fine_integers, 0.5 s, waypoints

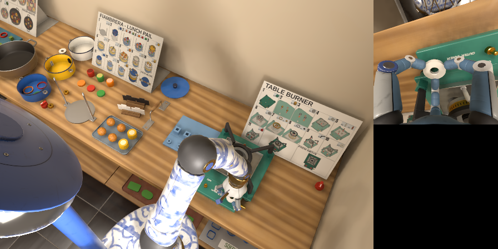R 392 -104 923, 0 0 -100, 69 73 0, 39, tips 0 -30 132, 23 13 132, -23 12 133. Base. Camera -102 -197 2079, 49 31 -81, 54 -84 1
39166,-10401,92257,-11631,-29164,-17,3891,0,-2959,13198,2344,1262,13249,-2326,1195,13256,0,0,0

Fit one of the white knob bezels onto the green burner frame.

38930,-10260,91277,-11651,-29210,-128,2359,0,-2715,13119,1990,1155,13158,-1940,996,13119,2,-3,0
